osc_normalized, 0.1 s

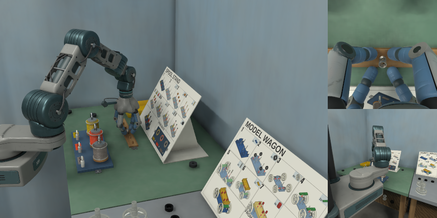R 467 339 830, 0 0 -100, 49 87 0, 31, tips 0 -25 157, 25 0 158, 0 25 157, -25 0 158. Base. Camera 579 -1131 1544, 3 92 -39, 100 -4 0

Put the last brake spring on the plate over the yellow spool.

[0.000, 0.000, 0.000, 0.000, 0.000, 0.000, 0.69, 0.000, 0.032, 0.006, -0.037, 0.000, 0.000, 0.000, -0.033, 0.005, 0.045, 0.000, -0.001, 0.000, 0.000, 0.000]
